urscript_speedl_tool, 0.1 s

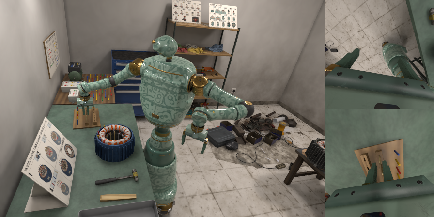R -486 859 1338, -1 100 0, -95 0 -33, 17. L 251 733 900, 0 100 1, -87 -1 49, 110. Base. Camera 1772, 6 49 87, 99 -11 0

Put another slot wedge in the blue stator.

speedl(in_tool([-0.001, 0.000, 0.058, 0.00, 0.00, 0.00]), a=5) # right
rq_move(216) # right
speedl(in_tool([0.000, 0.000, 0.000, 0.00, 0.00, 0.00]), a=5) # left
rq_move(0) # left
set_base([0.000, 0.000, 0.00])
